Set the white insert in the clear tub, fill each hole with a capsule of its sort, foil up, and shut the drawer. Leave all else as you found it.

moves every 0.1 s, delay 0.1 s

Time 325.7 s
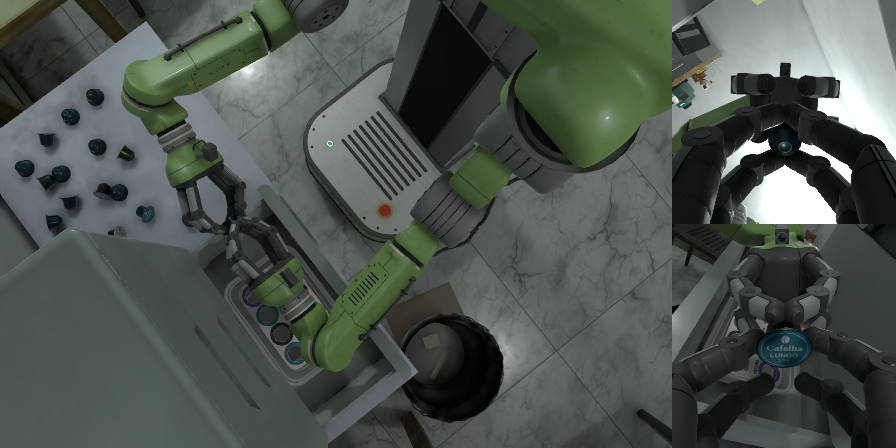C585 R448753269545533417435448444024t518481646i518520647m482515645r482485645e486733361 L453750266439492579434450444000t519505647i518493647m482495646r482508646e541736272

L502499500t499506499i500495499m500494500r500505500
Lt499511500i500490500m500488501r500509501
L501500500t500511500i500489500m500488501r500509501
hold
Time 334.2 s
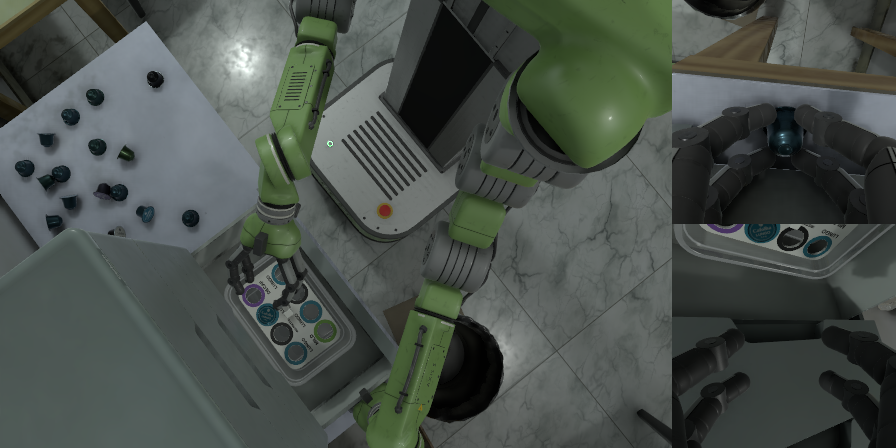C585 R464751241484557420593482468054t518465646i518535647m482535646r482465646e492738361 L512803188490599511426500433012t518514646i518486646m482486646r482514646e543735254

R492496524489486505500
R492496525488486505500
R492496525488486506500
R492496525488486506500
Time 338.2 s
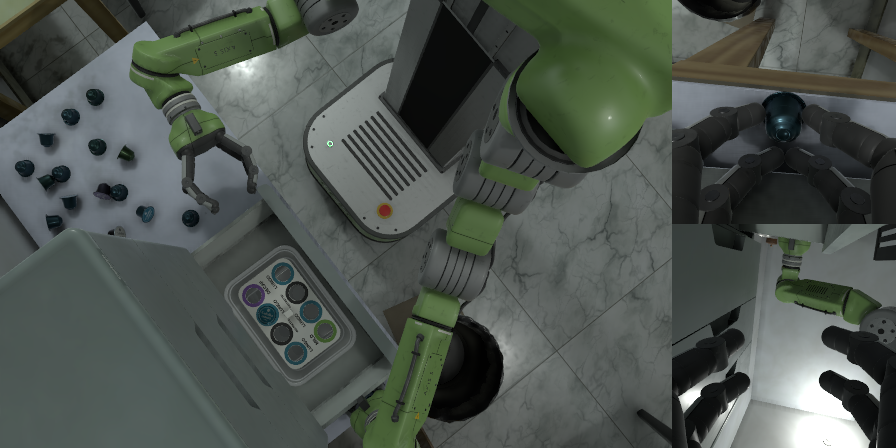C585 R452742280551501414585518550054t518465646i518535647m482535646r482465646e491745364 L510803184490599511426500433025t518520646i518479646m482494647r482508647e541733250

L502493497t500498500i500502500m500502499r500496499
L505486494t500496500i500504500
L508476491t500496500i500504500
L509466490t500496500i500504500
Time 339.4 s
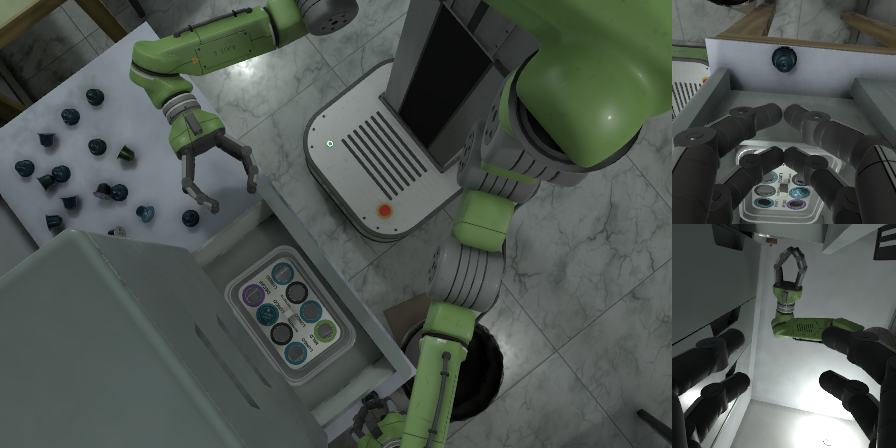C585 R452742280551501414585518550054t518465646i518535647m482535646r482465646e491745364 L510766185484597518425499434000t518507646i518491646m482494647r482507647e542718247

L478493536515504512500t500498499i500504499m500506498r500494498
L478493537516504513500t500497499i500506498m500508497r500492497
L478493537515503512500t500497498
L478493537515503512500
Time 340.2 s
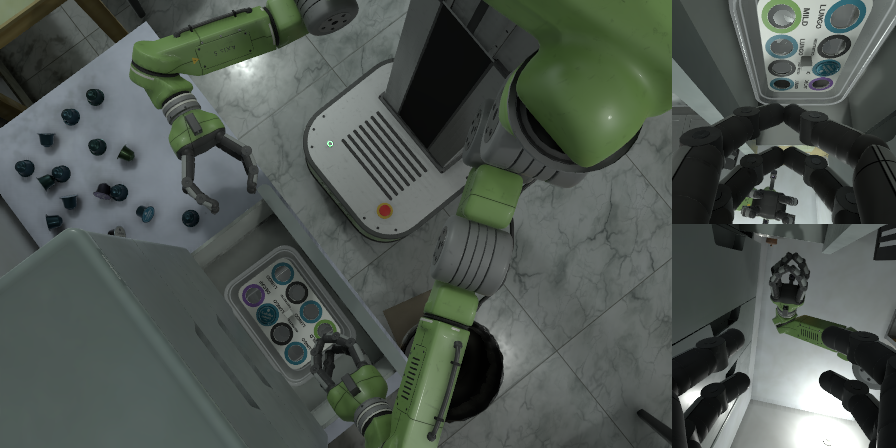C585 R452742280551501414585518550054t518465646i518535647m482535646r482465646e491745364 L491758216457570557419497442000t518506646i518493647m482494647r482506647e543709254

Re500499500 L478493537515504513500i500504498e497508507
L478494537515503513500r500494497e497513509
L479494537515503512500e497511509
L479494537515503512500i500504498m500506497e496509508
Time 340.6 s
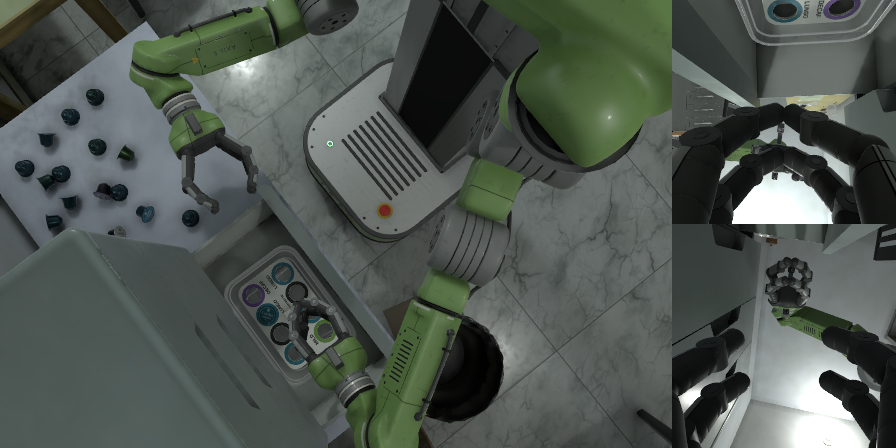C585 R452742280551501414585518550054t518465646i518535647m482535646r482465646e491744364 L482755230450550571417494445000t518506646i518493647m482494647r482506647e542711257

L478494537515503512500
L478494537515503512500m500505497
Re499499500 L478494537515503512500e495518510
L479494536514503512500r500495497
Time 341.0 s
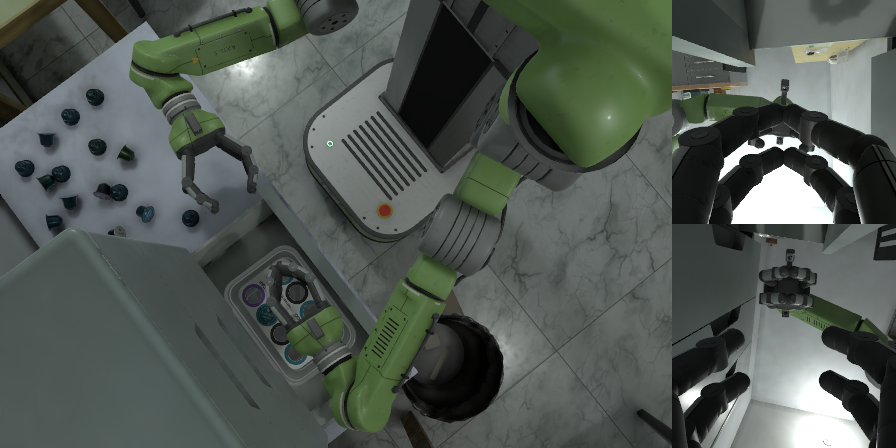C585 R452742280551501414585518550054t518465646i518535647m482535646r482465646e491745364 L471752247447524581415491448000t518506646i518493646m482494647r482506647e539715261

L479494536514503512500
L480494535514503512500t500498499m500505498
L484496527511502509500i500504498
L489497518507501506500
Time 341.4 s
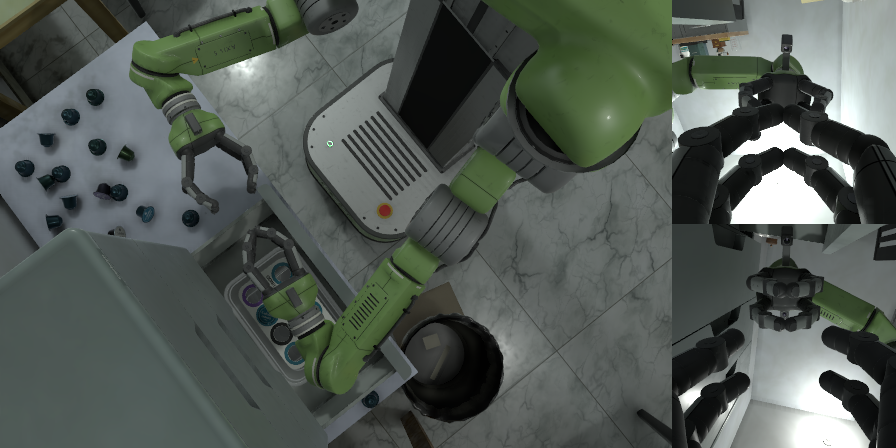C585 R452742280551501414585518550054t518465646i518535647m482535646r482465646e491744364 L460748264450493587415485450000t518506646i518493646m482494646r482506646e536722265

L495498509504500503500
hold
L501500501r500496498
Lm500504498
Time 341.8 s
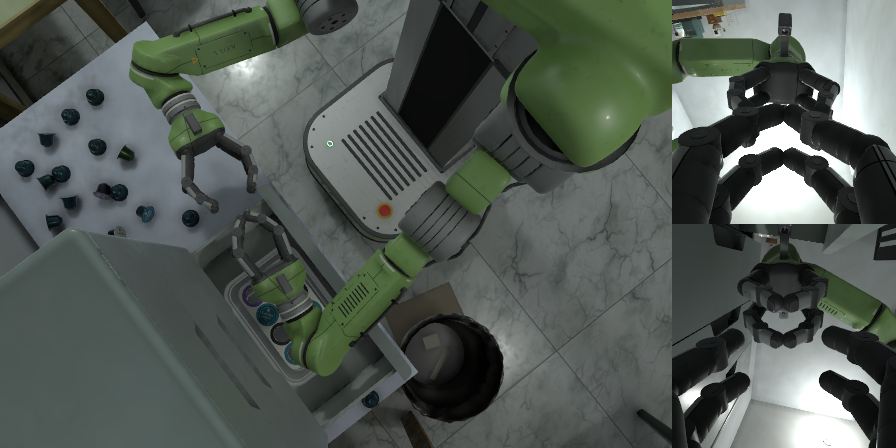C585 R452742280551501414585518550054t518465646i518535647m482535646r482465646e491744364 L457747269452484586415484450000t518506646i518493646m482494646r482506646e534724266

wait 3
R501500500
hold
hold
Li500503498
Lr500496498
L503499497498500499500t500500499i500501499m500501499r500498499
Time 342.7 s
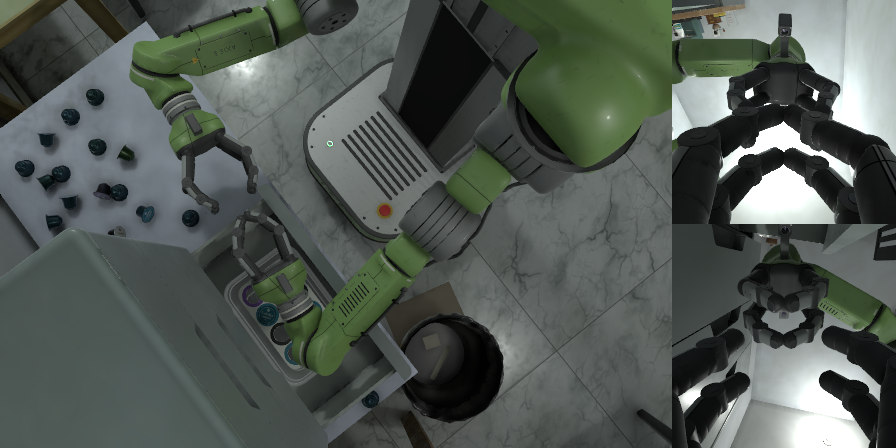C585 R452742280551501414585518550054t518465646i518535647m482535646r482465646e491744364 L457747269452484586415484450000t518506646i518493646m482494646r482506646e535724266

L507500491496499497500t500508500i500494500m500492500r500508500
L513502482493498494500t500516501i500485501m500482501r500518501
L519503473489498491500t500517501i500483501m500481501r500519501
L522503468486497489500
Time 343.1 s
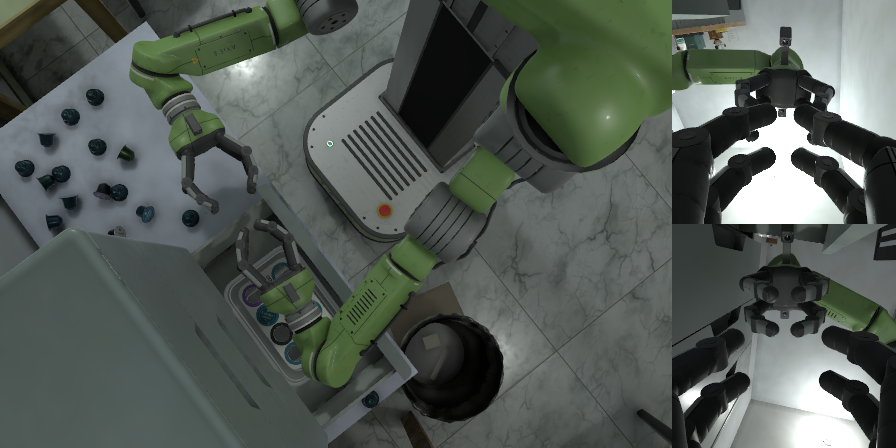C585 R452742280551501414585518550054t518465646i518535647m482535646r482465646e491744364 L461748263449495586415486449018t518517647i518484646m482483647r482517647e536723266

L524503466485497489500i500495500m500495500r500505500
L524503465486497488500t500501500
L523503465486497488500
L523504466485498488500m500501500r500499500
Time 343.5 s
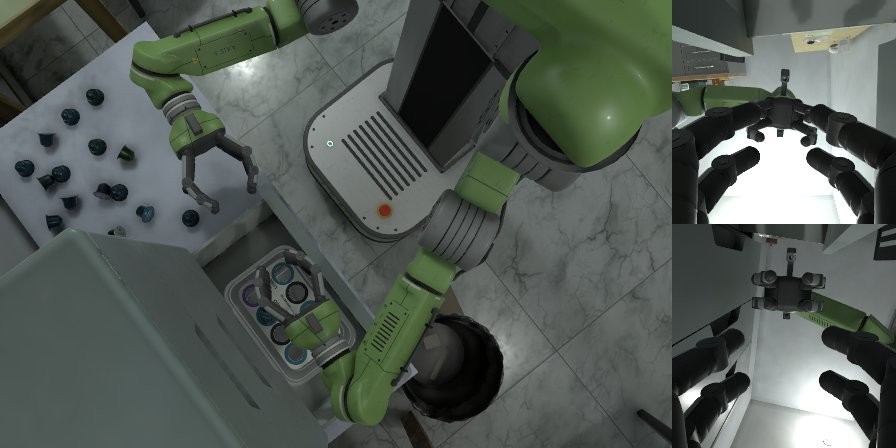C585 R452742280551501414585518550054t518465646i518535647m482535646r482465646e491744364 L471751247446522581416491447033t518525647i518476647m482474647r482526647e540718263

L523504466485498488500
L522504466485497488500
L522503466485497488500
L523503466485497488500t500499500m500501500r500499500
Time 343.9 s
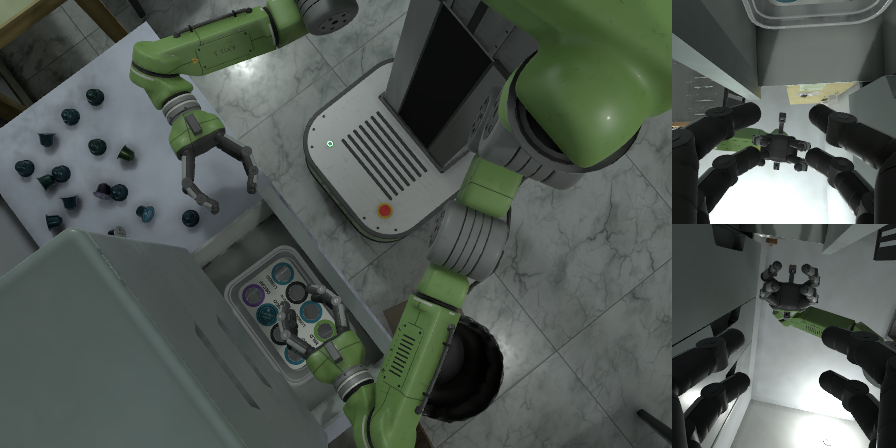C585 R452742280551501414585518550054t518465646i518535647m482535646r482465646e491744364 L480753234449545573417494445033t518525647i518476647m482475647r482525647e542714259

L523504466485497487500
L522504467486497488500
L522504467486497488500e500492491
Re500501500 L522504467485497488500e500491493
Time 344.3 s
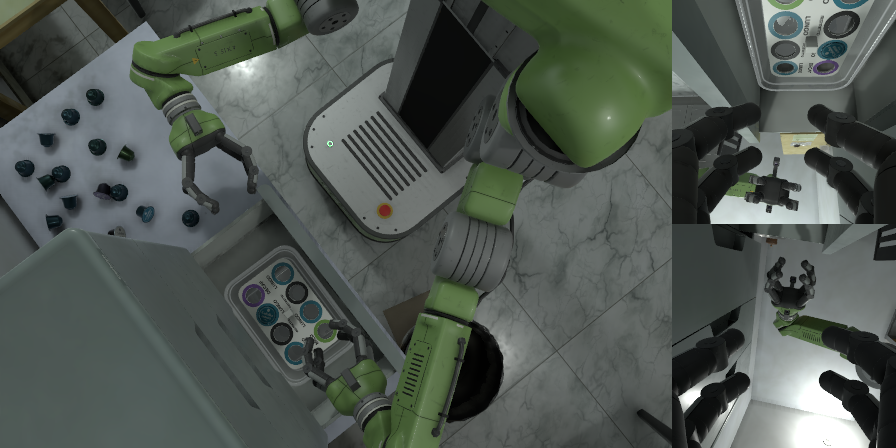C585 R452742280551501414585518550054t518465646i518535647m482535646r482465646e491744364 L492756216457571556419498442032t518524647i518476647m482476647r482524647e543711255

Re499502500 L522503467485497488500e500495493
Re499500500 L522504467485497488500e499505493
L521504466485497488500
L521505467485497487500
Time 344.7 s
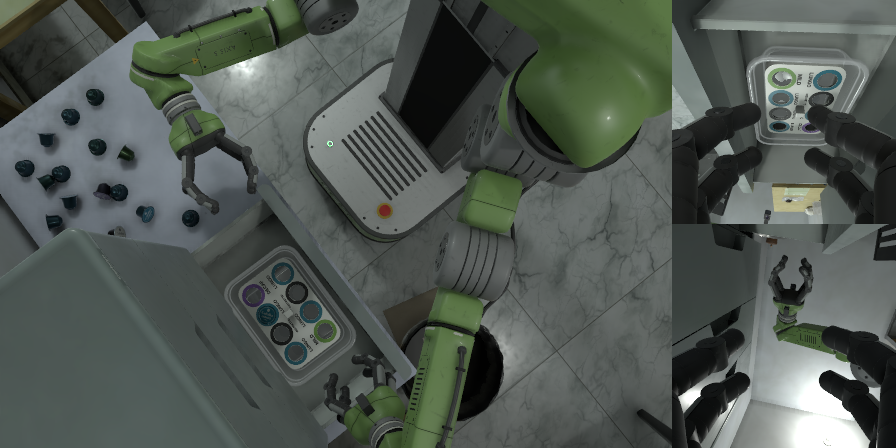C585 R452742280551501414585518550054t518465646i518535647m482535646r482465646e491744364 L502759200470588537421499438032t518524647i518476647m482476647r482524647e543709251

L521505468485497487500
L520506469485497488500
L520509470486497489500
L515519477489498492500
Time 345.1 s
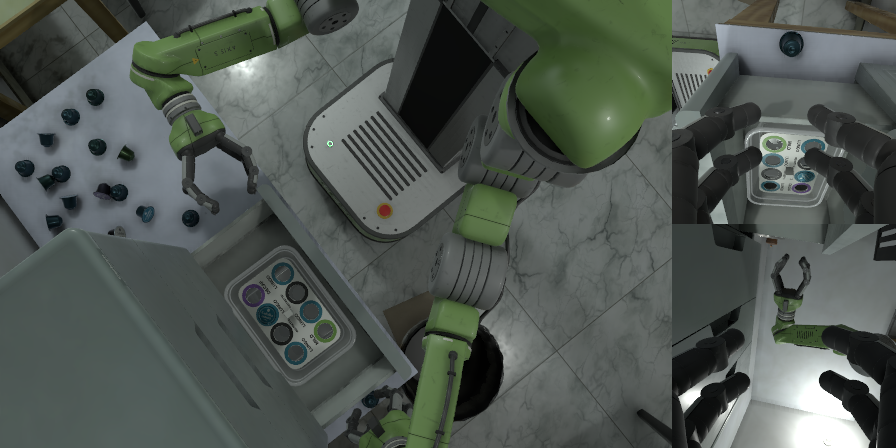C585 R452742279551501414585518550054t518465646i518535647m482535646r482465646e491744364 L512762185486598517425501434032t518524647i518476647m482476647r482524647e543715248

L509532487493499495500
L504543494496499497500
L501549499
L499545502
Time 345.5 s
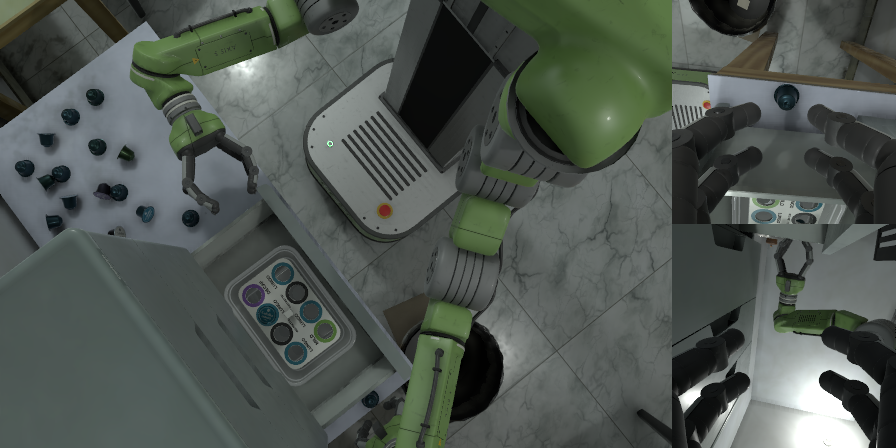C585 R452742279551501414585518550054t518465646i518535647m482535646r482465646e491744364 L517777179493599508426501433032t518524647i518476647m482476647r482524647e542724247

L499533502
L499520502
hold
L500501502
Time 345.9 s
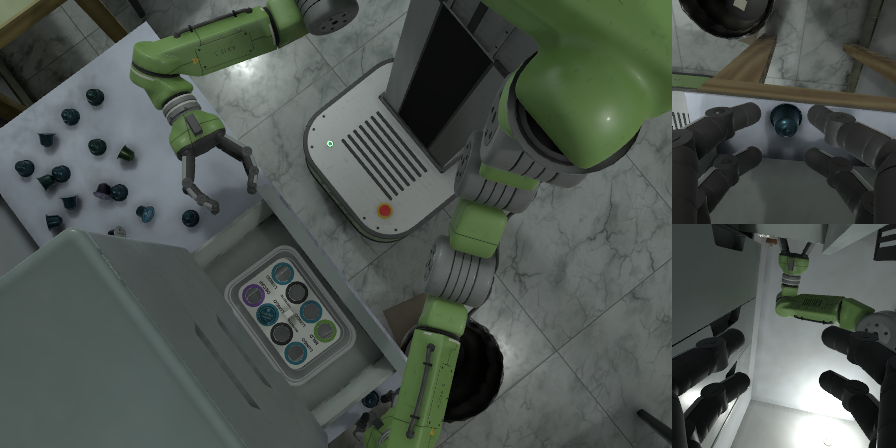C585 R452742279551501414585518550054t518465646i518535647m482535646r482465646e491744364 L516790179493599508426501433032t518524647i518476647m482476647r482524647e543730248

hold
hold
L496507505t500499500i500501500m500501500r500499500
L492516508t500496498i500506498m500506498r500494498
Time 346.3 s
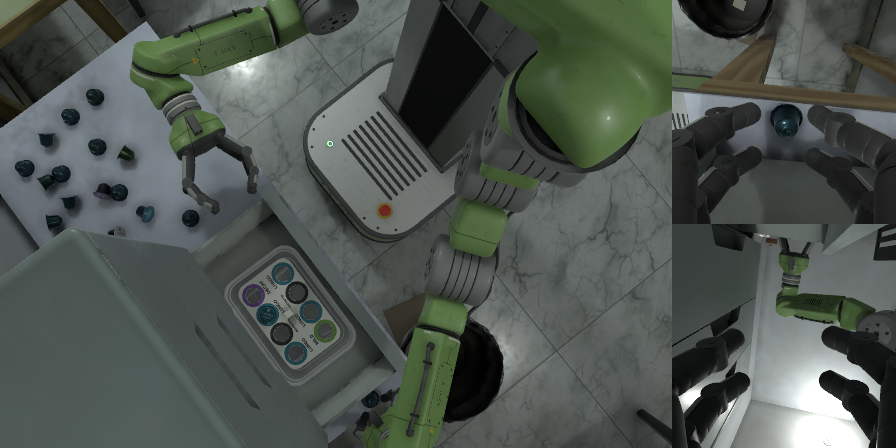C585 R452742280551501414585518550054t518465646i518535647m482535646r482465646e491744364 L516790179493599508426500433032t518524647i518476647m482476647r482524647e543731248

L491521509t500498500i500502500m500503500r500497500
L492522509t500499500i500501500m500502500r500498500
L495518507t500497500i500505499m500505499r500495499
L498512505t500497500i500504500m500504500r500496500
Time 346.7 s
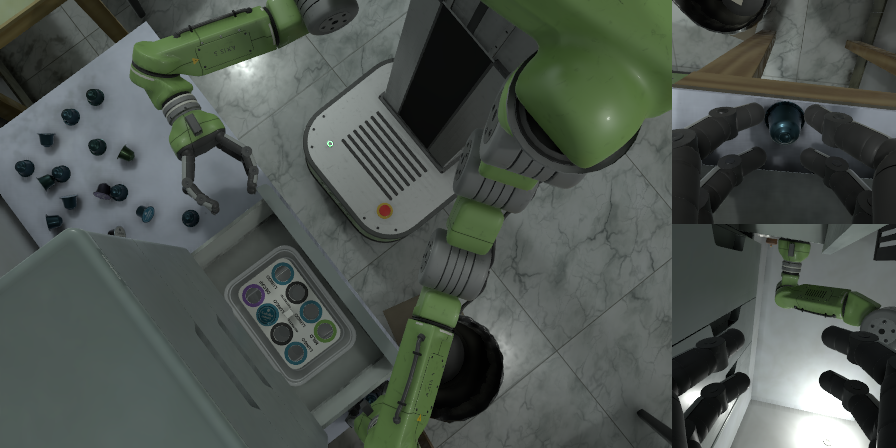C585 R452742279551501414585518550054t518465646i518535647m482535646r482465646e491744364 L512800183493599508426501433027t518521646i518479646m482479646r482520646e542734250

L499506503t500496501m500504501r500496501
L500503502t500496501i500503501m500503501r500497501
Lt500495500m500504500r500495500
Lt500494500i500504501m500506500r500494500
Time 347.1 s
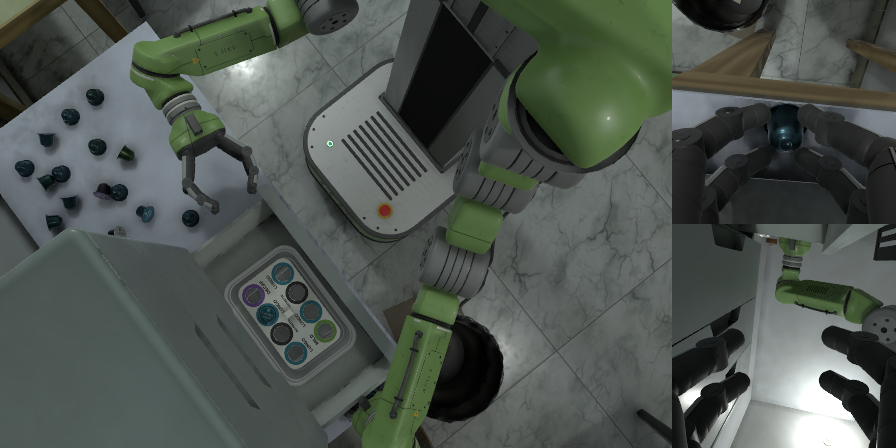C585 R452742279551501414585518550054t518465646i518535647m482535646r482465646e491744364 L512803183493599508426500433017t518516647i518483646m482484647r482515647e542735251

Lt500494500i500505500m500505500r500495500
Lt500495500i500505500m500505500r500495500
Lt500494500i500506500m500505500r500494500
Lt500495500i500505500m500505500r500494500
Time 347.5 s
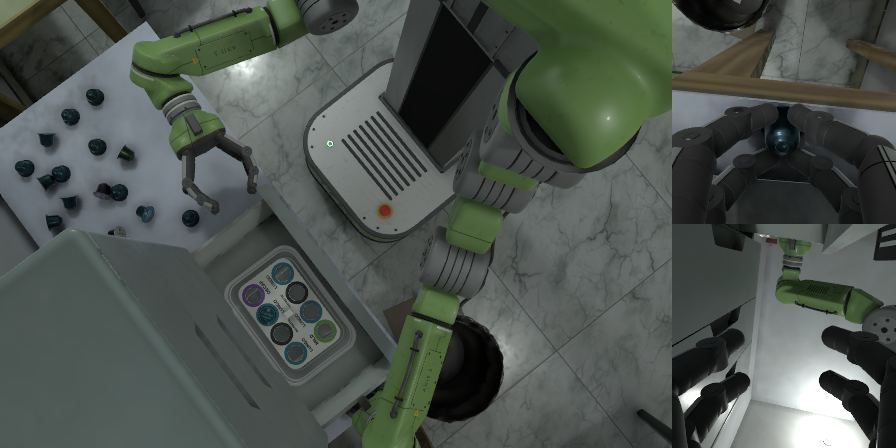C585 R452742279551501414585518550054t518465646i518535647m482535646r482465646e491744364 L512803183493599508426500433006t518510647i518488647m482490647r482510647e542735251

Lt500500499i500506500m500505500
L500498500t500498499i500503499m500503499r500497499
L502494497t500493497i500508496m500509496r500491496
L505487494
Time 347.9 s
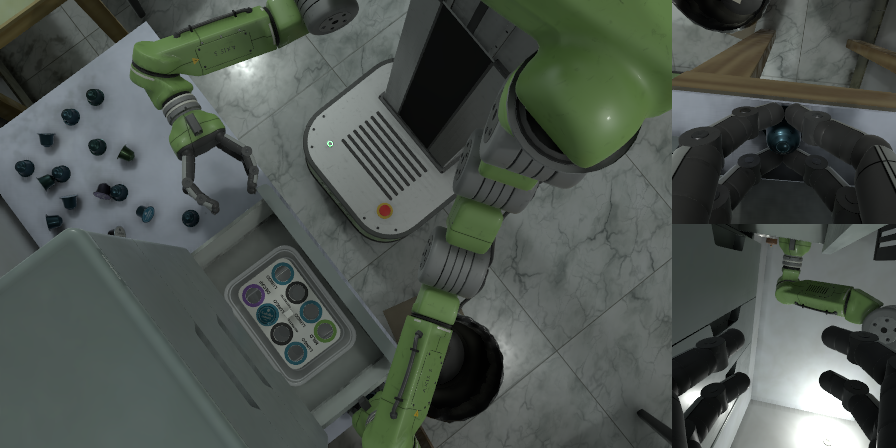C585 R452742280551501414585518550054t518465646i518535647m482535646r482465646e491744364 L512802183493599508426500433000t518507647i518492647m482492647r482506647e542735251

L508476492501501501500r500492496
L509466491502501503500
L507457494506500506500
L504451498509501508500
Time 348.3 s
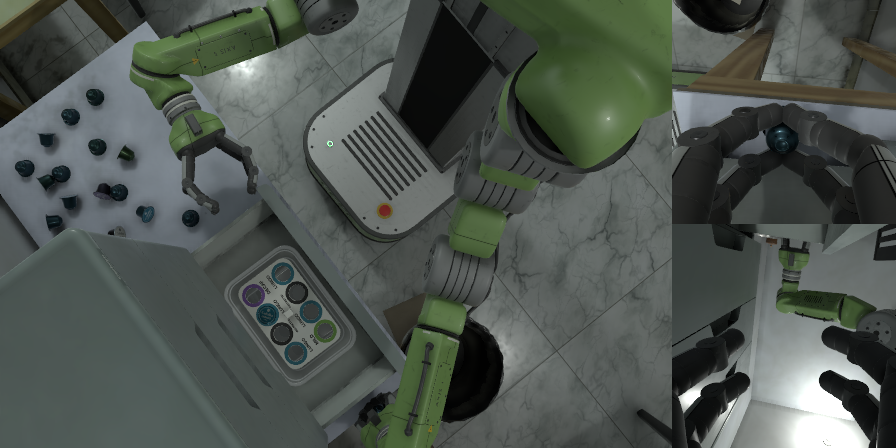C585 R452742279551501414585518550054t518465646i518535647m482535646r482465646e491744364 L515793180491599509426499433000t519505646i518492646m482493647r482505647e543731248

L502449501511502509500
L499451505512502510500
L492461515512501510500
L484473526512501510500
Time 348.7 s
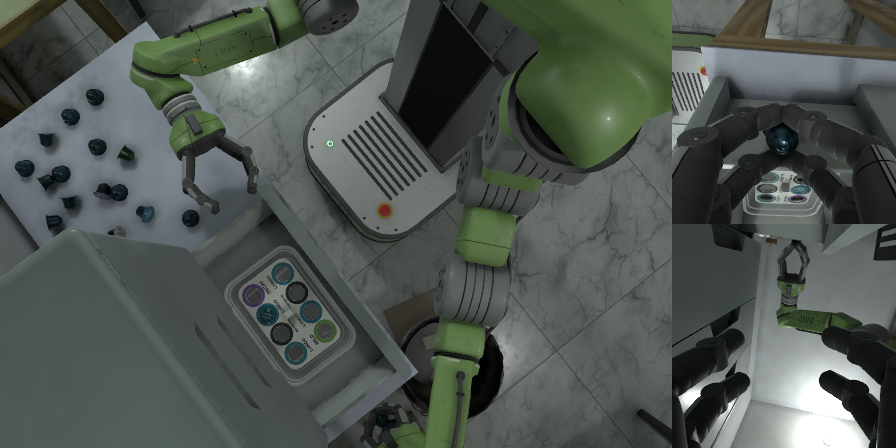C585 R452742279551501414585518550054t518465646i518535647m482535646r482465646e491744364 L515769181476594525424498435000t519505646i518492646m482493647r482505647e545719241

L477485536512502510500
L473492542512502511500
L471496545512501511500
L470496545512501511500
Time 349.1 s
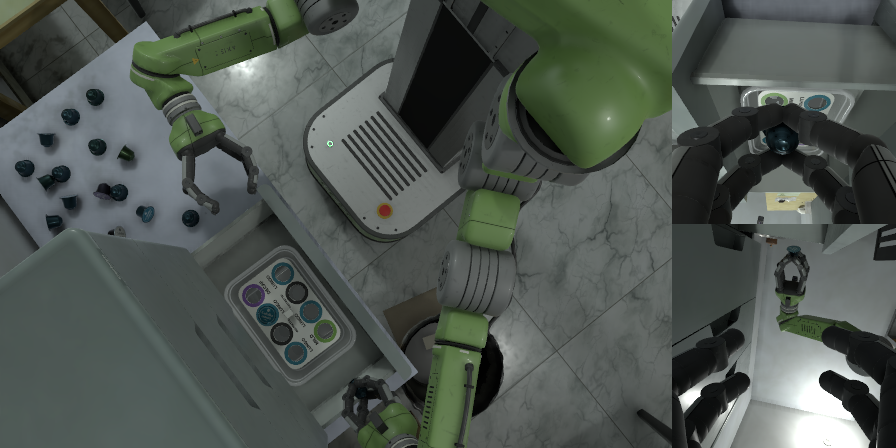C585 R452742279551501414585518550054t518465646i518535647m482535646r482465646e491744364 L504763197463584541423497436000t519505646i518492646m482493647r482505647e545712245

L470496545512502511500
L470497546513502511500
L470497546513501511500
L470496546512501511500
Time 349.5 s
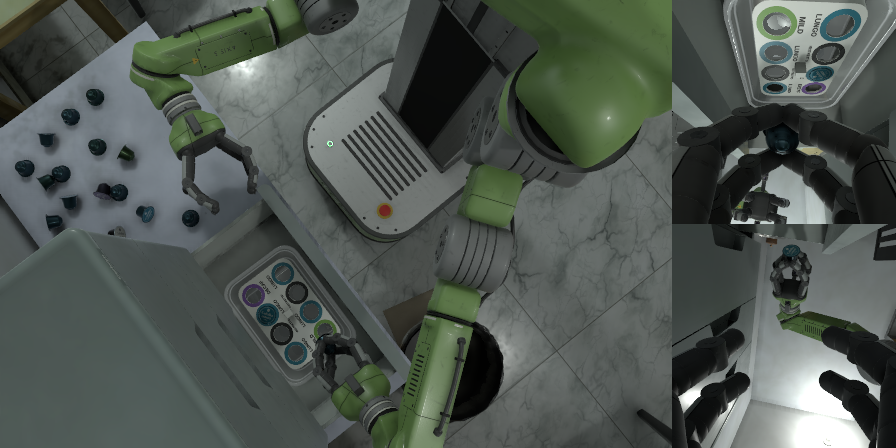C585 R452742279551501414585518550054t518465646i518535647m482535646r482465646e491744364 L490761216452569555422496437000t519505646i518492646m482493647r482505647e544713254

L470496545512501511500
L470496546512501511500
L470496546512501511500
R500500501 L471497545512502510500
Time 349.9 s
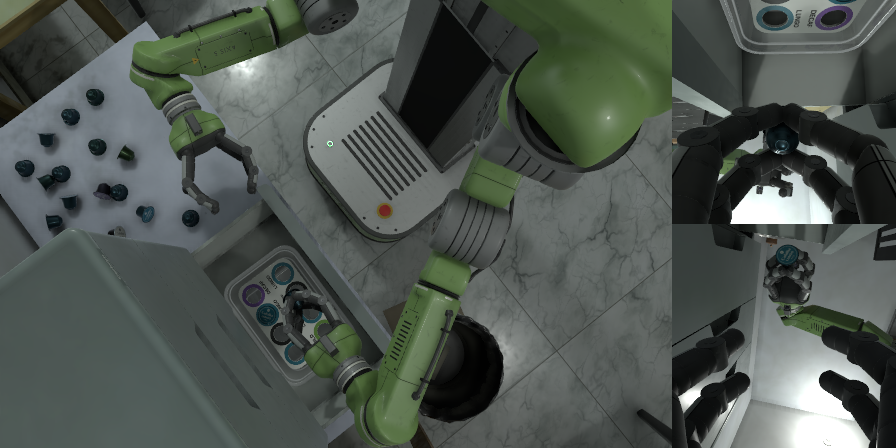C585 R452742280551501414585518550054t518465646i518535647m482535646r482465646e491744364 L477759235443550565422493438000t519505646i518492646m482493647r482505647e544716263

R498505500499498498500 L471497545512502511500
R495511498498495495500 L471497545512501511500
R491519496497493491500 L471498545512501510500
R488525495497491489500 L472497543511501510500
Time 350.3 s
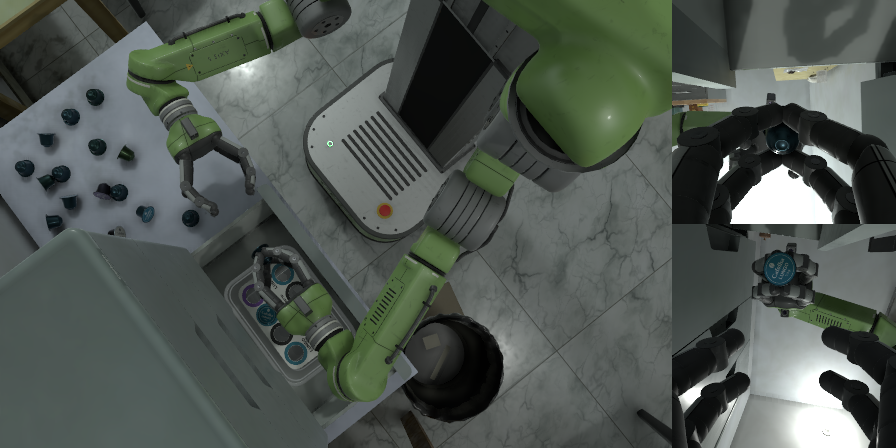C585 R450746279555496417583515554054t518465646i518535647m482535646r482465646e487745363 L463757255439529574422492439000t519505646i518492646m482493647r482505647e543721270

R490521496497492490500 L478498534509500508500
R493514498498494493500 L486499523506500506500
R498507500 L494499512504500503500
R501501500
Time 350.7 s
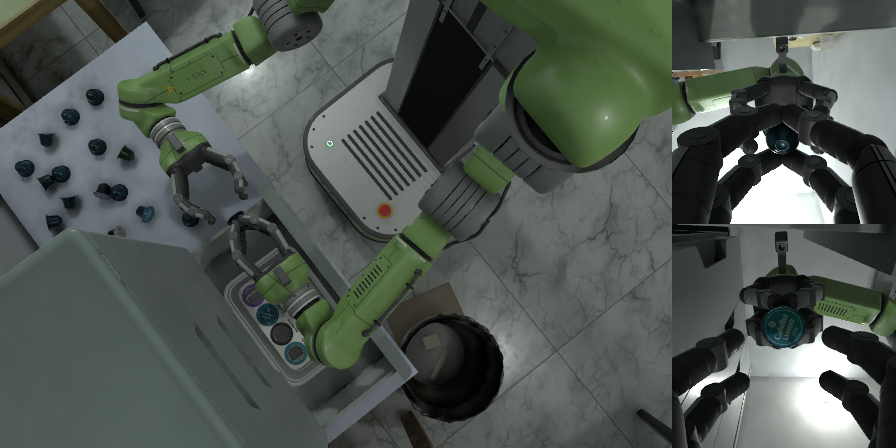C585 R446754277562485423578506562054t518465646i518535647m482535646r482465646e475744357 L455756267438515577422490438000t519505646i518492646m482493647r482505647e543725275

hold
L501500501
hold
R503498498
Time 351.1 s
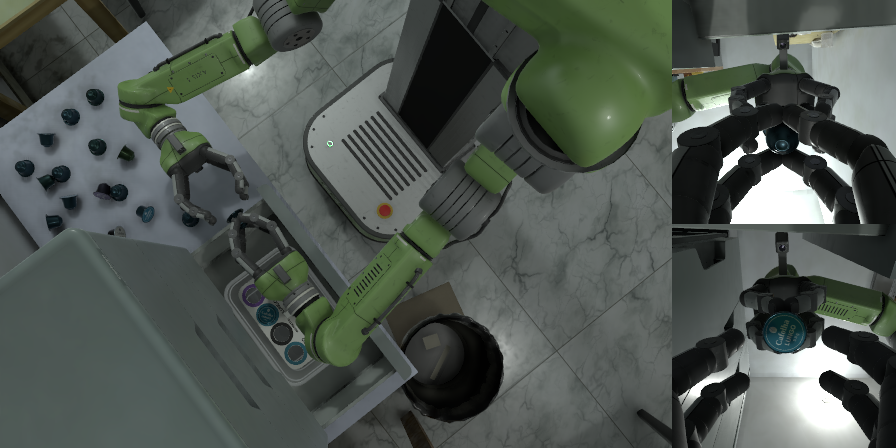C585 R447754277563486423578506563054t518465646i518535647m482535646r482465646e475744357 L454756268438514577422491438000t519505646i518492646m482493647r482505647e543725275

R506496494
R508495491
R510495490
R509496491
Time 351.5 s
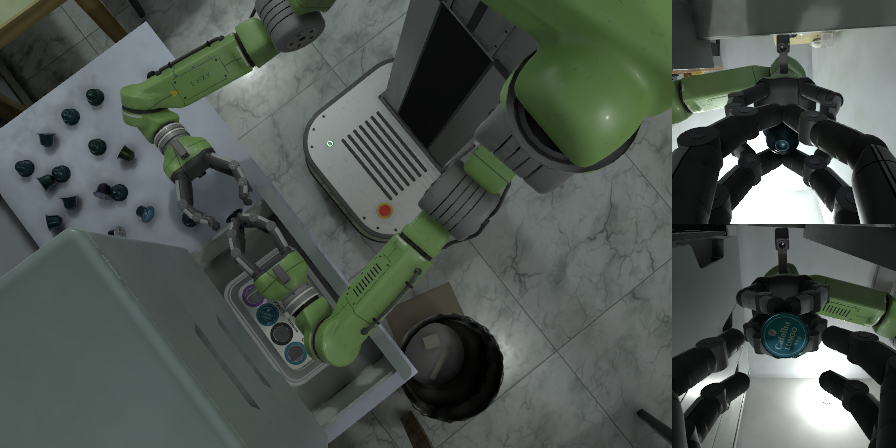C585 R449752274563486423578506563054t518465646i518535647m482535646r482465646e476744357 L454756268438514577422491438000t519505646i518492646m482493647r482505647e543725275

R507497493t500503500i500497500m500497500r500503500
Rt500508500i500491500m500492500r500508500
R502499499t500512500i500487500m500488500r500512500
Rt500512500i500487500m500488500r500512500
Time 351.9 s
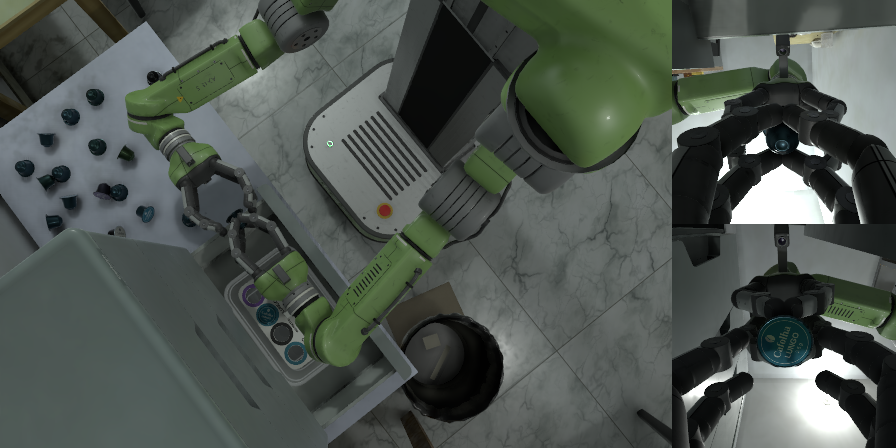C585 R451752272563486423578506562043t518470647i518530647m482530646r482470647e478745357 L454756268438514577422491438000t519505646i518492646m482493647r482505647e543725275

Rt500512500i500488500m500488500r500512500
Rt500505500i500494500m500495500r500505500
Rt500499500i500499499m500495500r500505500
Rt500503499i500493498m500497499r500503499
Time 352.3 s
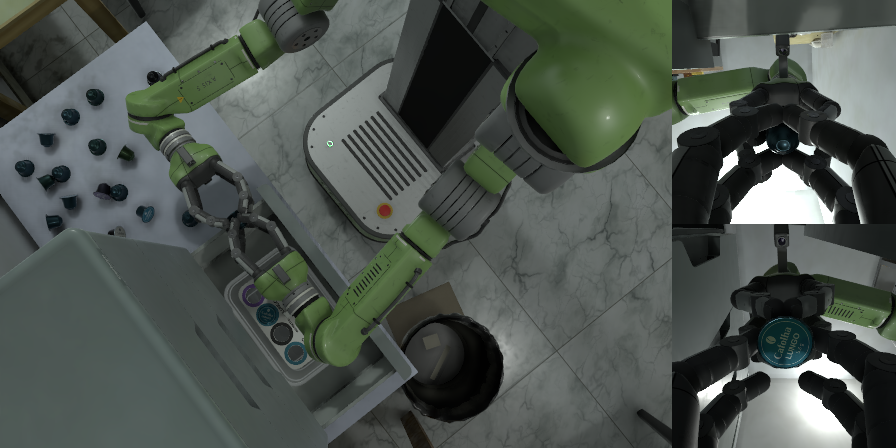C585 R451752271563486423578506563024t518481647i518521648m482518647r482481647e478745357 L454756268438514577422491438000t519505646i518493646m482493647r482505647e543725275

Rt500507498i500490497m500494498r500506498
hold
Ri500490497 Lr500493497
L501499500t500500499i500503498m500503498r500497498
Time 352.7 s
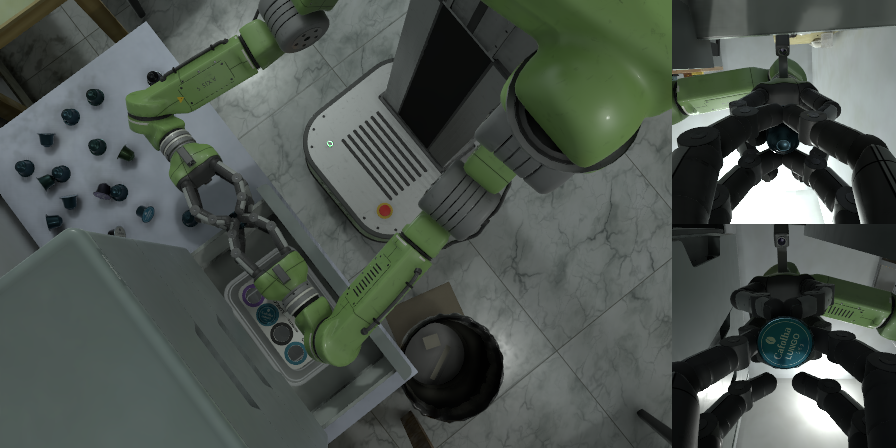C585 R451752271563486423578506563023t518481647i518520647m482513645r482487645e478745357 L454756268438514577422491438000t519505646i518493646m482493647r482505647e543725275

Lt500507500i500495500m500495499r500506499
Lt500511501i500491501m500490500r500511500
L502499500t500511501i500490501m500490501r500511501
Lm500493500
L501500500t500501500i500498500m500498500r500502500
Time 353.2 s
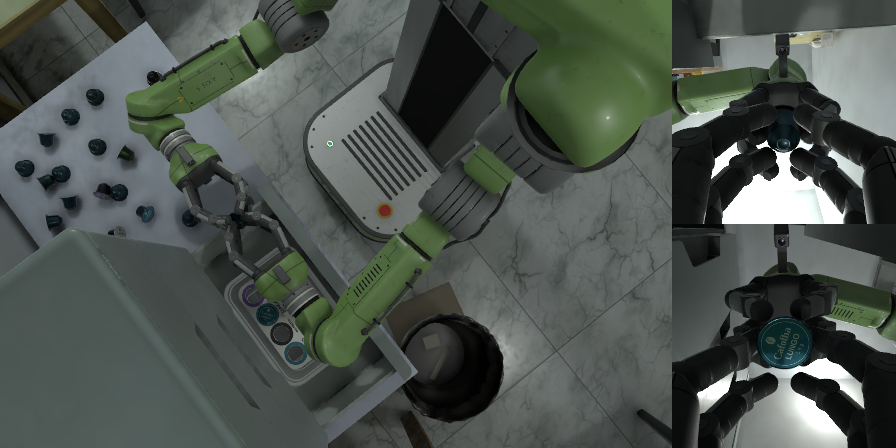C585 R451752271563486423578506562023t518481647i518520647m482512645r482487645e478745357 L454756267438514577422491438011t519514647i518487647m482487646r482513646e543725275

R498500503 L504499496t500505500i500495500m500494500r500506500
R496502506502501500500 L508497490t500502500i500498500m500497500r500503500
R498504504507503501500 L513496480499498500500t500507500i500493500m500493500r500507500
R501506500511505501500 L517497469499496499500t500510500i500489500m500489500r500511500
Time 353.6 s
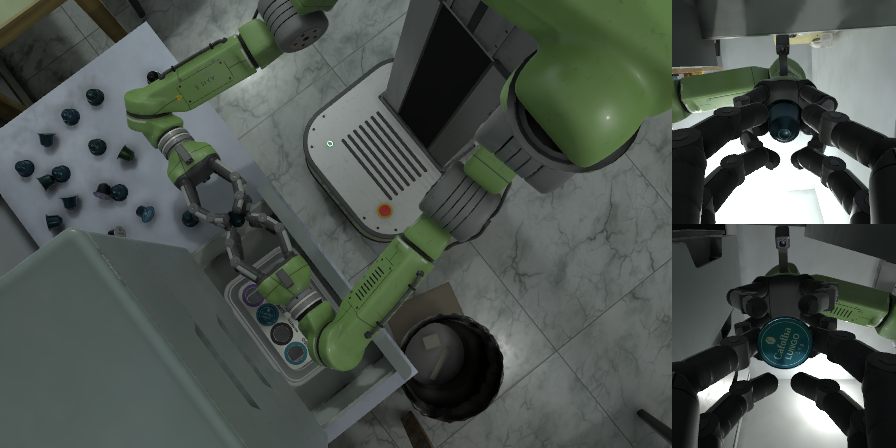C585 R450752273562487423578505562023t518481647i518520647m482512645r482487645e478745357 L456755265437514577422491438024t519520647i518480647m482480647r482520647e543725274

R504506495514506501500 L519498461498494497500t500514500i500486500m500486500r500514500
R506506492516507502500 L520499456498492496500
R507506491517507502500 L522500454498492496500
R507506491517507502500 L524501455498492496500
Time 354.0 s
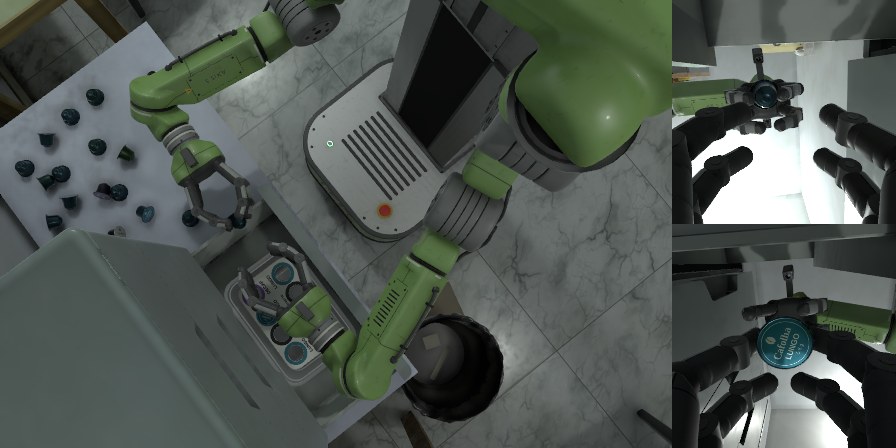C585 R451756270555505417583495555023t518481647i518520647m482512645r482487645e483745360 L464755248431518570428492431050t519534647i518468647m482467647r482533647e544724269

R507506490517508502500 L526500457498491495500
R507506491517508502500 L528500459498491495500e507493485
R507506491517507502500e507499503 L531499461498491495500e508490485
R506506491517507502500 L533499463498491495500
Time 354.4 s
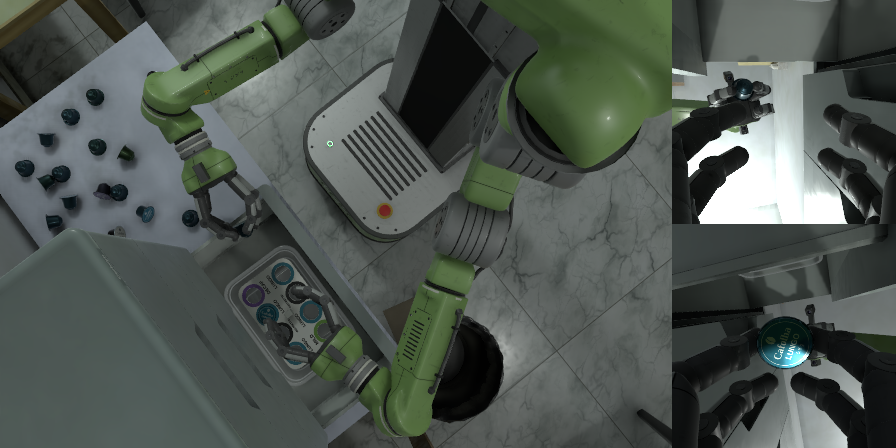C585 R454759266545529415589485542023t518481647i518520647m482512645r482487645e489743363 L475755229424524560437495423054t519535647i518466647m482465647r482535647e546722262

R506507491517508502500 L535500464498491495500
R506506490517508502500 L537499466499491495500
R507507490517507502500 L538499469499491495500
R507506490517507502500 L538499472499492495500
